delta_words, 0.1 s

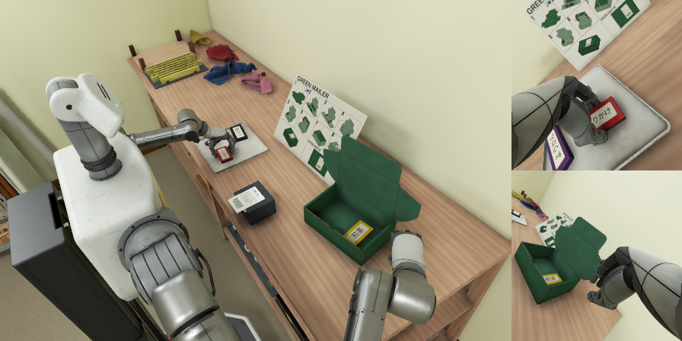R 253 805 520, 15 88 45, 28 -47 84, 16, tips 16 34 134, 25 66 135, 6 67 135, -11 68 131. L -272 995 1212, 0 100 0, -94 0 -35, 51, tips 13 -16 134, 24 -84 135, 6 -84 135, -11 -82 131. Base. Camera 1016, -9 68 73, 99 13 0

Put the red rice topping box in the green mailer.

R right 0 tipaway 0 open 1t500500500i500500500m500501500r500500500 L right 0 close 15t500491499i500506500m500502500r500501500 B500500500
